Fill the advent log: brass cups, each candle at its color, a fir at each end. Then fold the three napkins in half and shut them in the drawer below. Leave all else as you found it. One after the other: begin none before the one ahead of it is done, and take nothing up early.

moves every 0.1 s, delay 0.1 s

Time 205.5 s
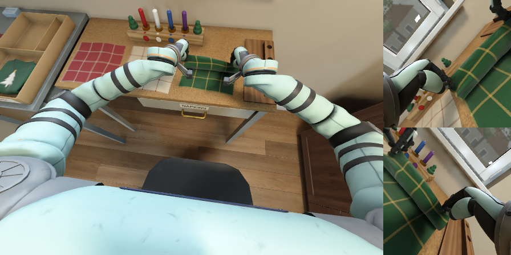C572 R539605350498593537494463593000t511544601i517548604m503550604e603585271 L493605360511593535473537411000t510458601i517467602m504450604e413584294 E507559

R502491512494500499500i499486494 L501490513494500502500
R501494510495500499500 L501493511495500502500
R501499506497500500500 L501499506
R500503502 L500504501499500501500
R500504499m501495498 L499504499
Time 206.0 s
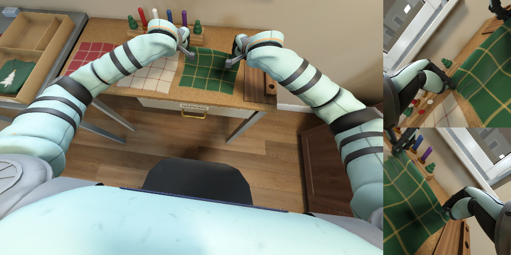C572 R539602356498596527494473596000t510544600i516548604m503550603e600580277 L493602366508596526472527408000t510458601i517467602m504450604e417578299 E507559

R500503498500500500500 L500502499
hold
L500499499
hold
hold
R499499497501500500500 L499499497501500499500
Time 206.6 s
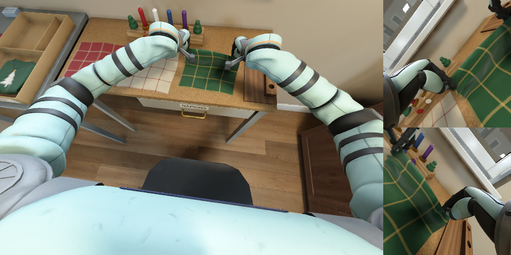C572 R539604356498596526494474596000t510544600i516548604m503550603e600581277 L493604366507597525472526408000t510458601i517467602m504450604e418578299 E507559

R499501494503500500500 L499501494503500499500
R499503491505500500500 L498503491505500499500
R499504490506501500500e504506492 L497504490506500498500
R498504488507501500500 L497504488507500498500
R498505487508500500500 L497505487507500498500
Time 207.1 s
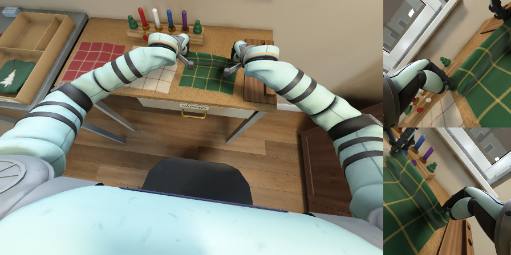C572 R539605353498595533494467594000t510544601i516548604m503550603e601583274 L493606363509595531472533410000t510458601i517467602m504450604e415582296 E507559

R498506487508500500500 L498506487507500497500
R498507487507500501500 L498507487508500497500
R498507487507500501500 L497507487507500498500
R498507488508500500500 L498507488507500498500e494509488
R498508489507500500500 L498508489507499498500e495509488
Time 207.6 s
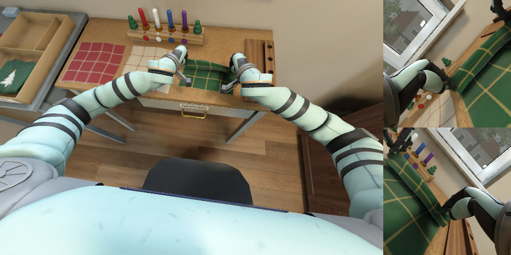C572 R538609347497589546495454589000t510544601i516548604m503550604e603590266 L491609357513589544474546415000t510458601i517467602m504450604e411589288 E507559

R498509489507500500500 L497509489507500498500
R497510489507500501500 L497510489507500498500
R497509490507500501500 L498509490506500498500
R498507492506500500500 L498507492505500498500
R499506494504500500500 L498506494504500499500
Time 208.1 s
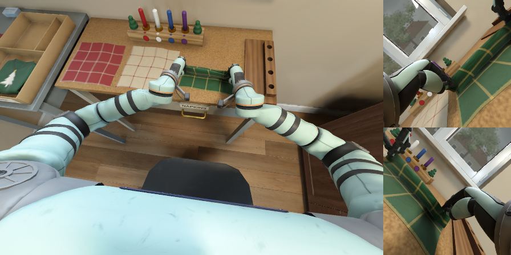C572 R537615342497582558496442581000t510544601i516548604m503550604e603596258 L490615352516582555476558422000t510458601i517467602m504450604e408595281 E507559

R499504496503500500500 L499504496503500499500
R500501497 L499501497
R500500498 L499500498501500500500
Ri501486494 L500499499
hold
